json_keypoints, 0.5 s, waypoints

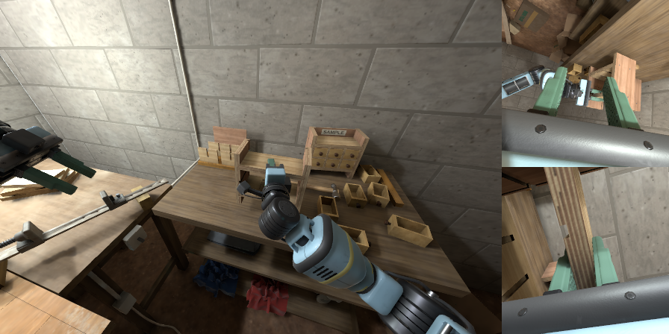R 650 -50 1030, 100 1 0, 0 -1 100, 18. L 472 378 1106, 5 -70 -71, 100 7 1, 44. Base. Head 1 35. Camera 202 3 1331, 82 2 -57, 3 -100 0
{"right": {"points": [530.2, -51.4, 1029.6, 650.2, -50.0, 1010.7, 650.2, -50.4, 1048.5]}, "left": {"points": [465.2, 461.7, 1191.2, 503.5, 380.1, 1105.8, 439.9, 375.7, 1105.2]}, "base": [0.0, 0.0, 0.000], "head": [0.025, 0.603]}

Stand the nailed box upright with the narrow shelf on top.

{"right": {"points": [530.1, -50.2, 1011.4, 650.1, -49.7, 1001.5, 650.1, -49.6, 1021.5]}, "left": {"points": [464.4, 461.5, 1191.7, 502.8, 379.9, 1106.3, 439.2, 375.5, 1105.8]}, "base": [0.2, -0.1, 0.000], "head": [0.023, 0.603]}
